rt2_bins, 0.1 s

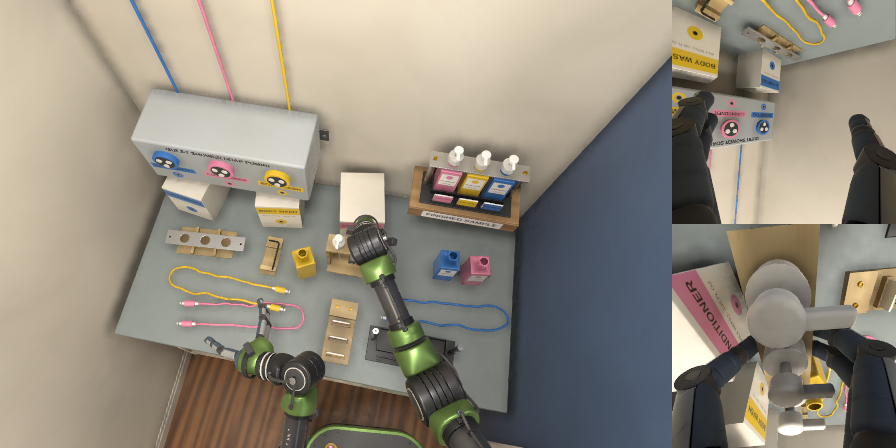R 710 100 971, 1 11 -99, -100 9 0, 44, tips 0 -30 144, 12 31 146, -12 31 146. L 460 378 1057, 67 57 -47, -65 76 0, 126, tips 0 75 145, 12 -74 147, -12 -74 147. Base. Camera 285 117 2173, 38 4 -93, 9 -100 -1

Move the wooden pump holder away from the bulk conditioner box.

0 127 128 133 128 128 123 197 128 128 128 128 128 128 128 128 128 128 128 128 128 128 128 0 128 128 128 128 128 128 128 128 128 128 128 128
